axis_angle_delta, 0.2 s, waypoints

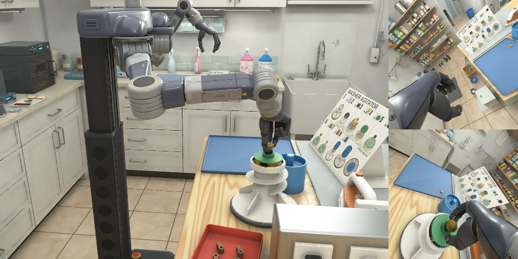R 516 -337 225, -1 -1 -100, 43 90 -1, 35, tips 14 22 124, 23 72 125, 6 73 125, -10 40 65, -22 39 59. L 281 420 406, 0 0 -100, -100 0 0, 40, tips 15 -19 124, 21 -74 125, 4 -75 125, -12 -75 122, -27 -77 109. Base. Camera 399 -1359 635, -10 94 -34, 99 10 0

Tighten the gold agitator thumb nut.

right position: 0.1 0.0 0.0; rotation: 0.00 0.00 1.00 25.6; gripper: 3.6; thumb: 0.0 0.0 0.0; index: 0.0 0.0 0.0; middle: 0.0 -0.1 0.0; ring: 0.0 0.0 0.0; little: 0.0 0.0 0.0
left position: 0.0 0.0 0.0; rotation: -0.94 0.34 -0.02 0.1; gripper: 4.0; thumb: 0.0 0.0 0.0; index: 0.0 0.1 0.0; middle: 0.0 -0.1 0.0; ring: 0.0 0.0 0.0; little: 0.0 0.0 0.0
base: 0.0 0.0 0.0
